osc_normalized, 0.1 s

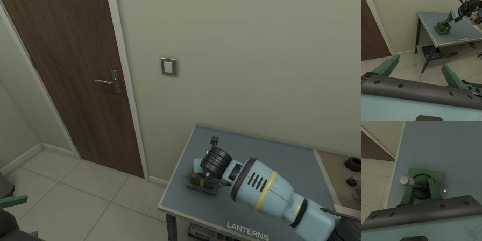R 580 67 82, 54 18 -82, 33 -94 1, 34. L 201 448 199, 76 -37 -53, -45 -89 -3, 110. Base. Camera 134 27 629, 77 25 -58, 31 -95 0

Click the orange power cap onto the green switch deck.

[0.000, 0.000, 0.000, 0.000, 0.000, 0.000, 0.39, 0.000, 0.000, 0.000, 0.000, 0.000, 0.000, -1.00, 0.000, 0.000, 0.000]
